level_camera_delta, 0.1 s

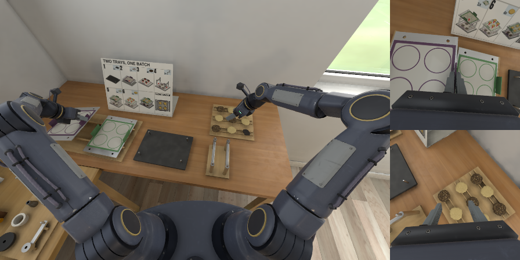R 192 584 537, -39 87 31, 62 0 78, 65. L -565 593 510, 17 88 44, 98 -14 -11, 3. Base. Camera 718, 0 80 60, 100 0 0

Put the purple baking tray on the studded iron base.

R500500500 L529473499487490493497 B500500500
